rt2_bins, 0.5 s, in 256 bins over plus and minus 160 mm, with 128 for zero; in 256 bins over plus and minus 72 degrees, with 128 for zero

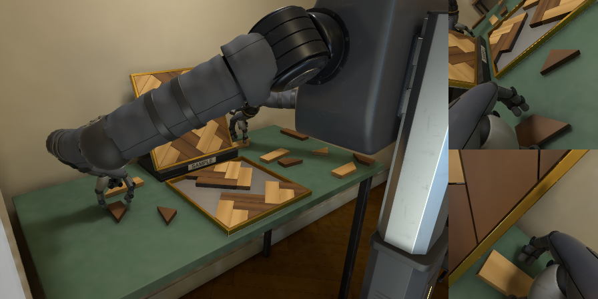R 650 -271 839, -1 -11 -99, 99 -11 0, 51, tips 15 14 124, 24 79 125, 6 80 125, -10 40 66, -21 39 60. L 536 338 839, 0 0 -100, 8 100 0, 51, tips 15 -14 125, 24 -80 125, 7 -80 125, -10 -40 66, -22 -39 59. Base. Camera -254 657 1339, 67 -63 -39, -68 -73 1

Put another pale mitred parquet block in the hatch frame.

0 127 128 128 137 127 128 120 128 128 128 128 128 128 128 128 128 128 128 128 128 128 128 128 128 127 128 128 128 120 128 128 128 128 128 128 128 128 128 128 128 128 128 128 128 128 128 128
